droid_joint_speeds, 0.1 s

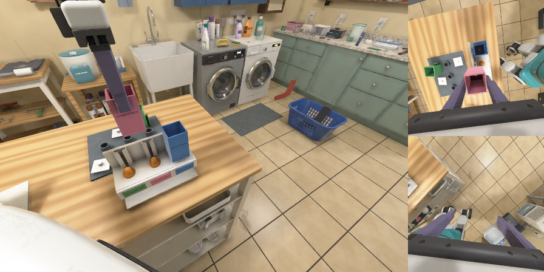R joints -15 137 43 104 -41 94 -139, 359 -256 323, 0 0 -100, 0 -100 0, 128. L joints 145 61 -113 107 121 -108 4, 362 320 290, 0 1 -100, -65 -76 -1, 55. Torso joints 374. Head 23 43. Camera 146 32 468, 67 28 -68, 39 -92 0

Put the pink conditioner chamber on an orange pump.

[0.00, 0.00, 0.00, -0.01, 0.00, 0.01, 0.00, 0.00, -0.05, -0.14, -0.05, 0.32, 0.04, 0.33, 0.40, 0.66, -0.003, 0.00, 0.00]
